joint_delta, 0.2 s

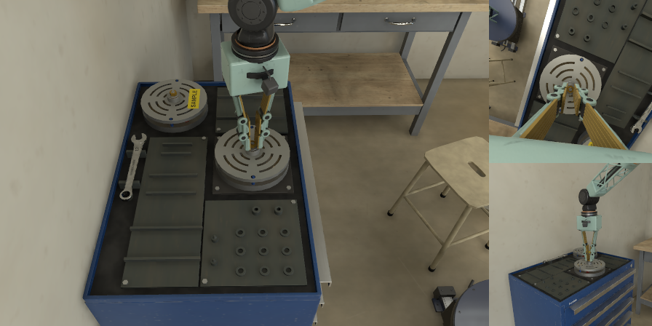R joints 13 49 70 0 61 -117, 961 -217 87, 0 0 -100, 97 24 0, 16. Torso joints 163. Camera 991 469 763, -1 -67 -74, -100 1 0

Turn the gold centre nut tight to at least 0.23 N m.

R500500500500500704492
